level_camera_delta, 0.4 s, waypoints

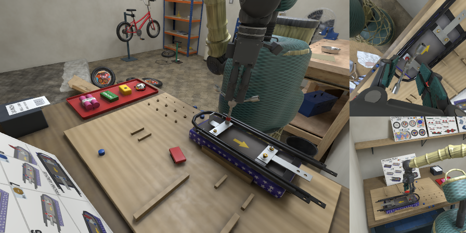R 189 228 480, 0 100 -1, -34 -1 -94, 54. Camera 415, 3 56 83, 100 -5 0

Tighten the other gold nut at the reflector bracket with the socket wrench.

R500479500501413501500
